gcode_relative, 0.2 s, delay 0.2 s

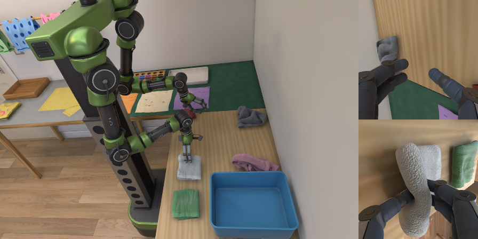R 312 -148 54, 0 -62 -79, 0 -79 62, 7, tips 0 -11 143, 12 13 146, -12 12 146. L 381 185 111, 68 -15 -72, -71 15 -69, 30, tips 0 24 146, 12 -23 147, -12 -24 147. Base. Camera 508 -933 1062, -18 73 -66, 98 9 -17

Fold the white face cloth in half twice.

T1 G91 G1 X0.3 Y3.1 Z-5.0 A-0.9 B0.2 C-0.1 S0.0
T2 G91 G1 X0.0 Y0.0 Z0.0 A0.0 B0.0 C0.0 S30.7
